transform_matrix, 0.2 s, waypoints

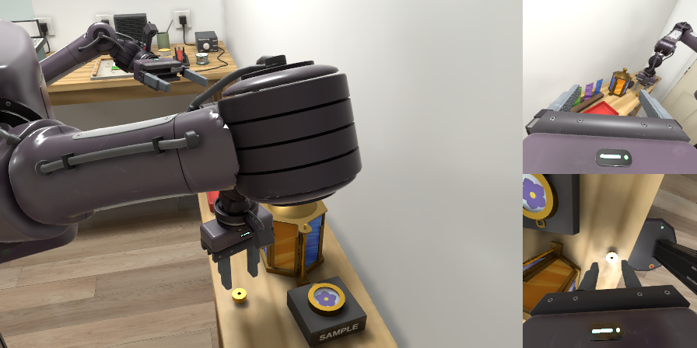R 358 -149 915, 1 0 -100, -99 -12 -1, 42. L 428 298 1106, 41 -90 -14, -89 -42 17, 110. Base. Camera 148 -655 1449, 38 76 -52, 89 -45 -1
right matrix: 0.123 -0.992 0.005 0.358 -0.992 -0.123 0.003 -0.149 -0.002 -0.006 -1.000 0.915; gripper: 0.042
left matrix: 0.215 -0.888 0.406 0.428 -0.051 -0.425 -0.904 0.298 0.975 0.173 -0.136 1.106; gripper: 0.110
base: 0.000 0.000 0.000

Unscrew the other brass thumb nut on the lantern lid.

right matrix: 0.001 -1.000 0.005 0.371 -1.000 -0.001 0.001 -0.139 -0.001 -0.005 -1.000 0.965; gripper: 0.045
left matrix: 0.214 -0.888 0.406 0.428 -0.052 -0.425 -0.904 0.298 0.975 0.173 -0.137 1.106
